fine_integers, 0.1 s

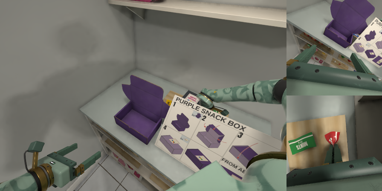R 309 -535 36, -27 -21 -94, -61 79 0, 3. L 352 88 204, 48 -68 -55, -69 -68 24, 110. Base. Head -24 45. Camera 106 -34 659, 65 -29 -70, -41 -91 0
30851,-53484,3576,9145,-26584,1568,322,35209,8775,20361,22374,-7672,10360,11000,0,0,0,-4237,7779

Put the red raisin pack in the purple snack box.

30898,-53492,8168,9144,-26565,1523,566,35180,8812,20368,22366,-7677,10363,11000,4,-1,1,-4237,7779
